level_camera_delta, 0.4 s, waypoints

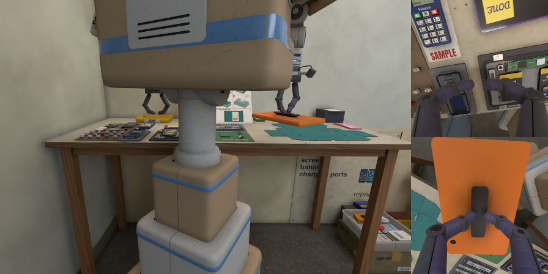R 288 90 741, 0 100 0, -87 0 -50, 10, tips 0 -13 144, 0 14 145. L -225 144 963, 0 100 3, 99 0 -13, 15, tips 0 16 130, 0 -15 131. Base. Camera 1029, 0 25 97, 100 -1 0

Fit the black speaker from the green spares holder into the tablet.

R500500500500500500490t500536475i500451458 L505501486497501500501t500500500i500501500 B500500500
